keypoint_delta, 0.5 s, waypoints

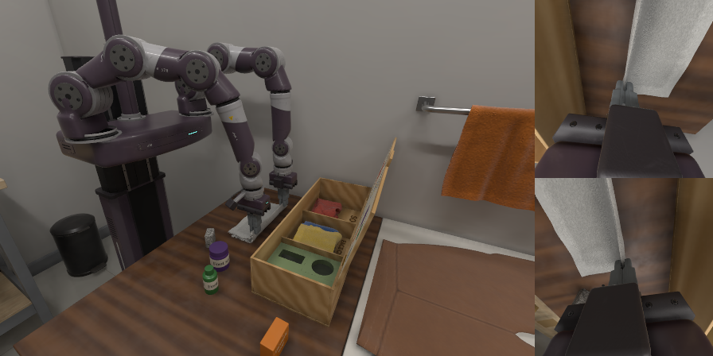R -41 484 682, 4 100 1, 87 -3 -50, 5. L 61 485 855, 4 100 -2, -85 4 52, 5. Base. Camera 532, 0 41 91, 100 1 0

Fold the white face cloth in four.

R516522491508500496500500500 L516522490508500498500500502 B500500500
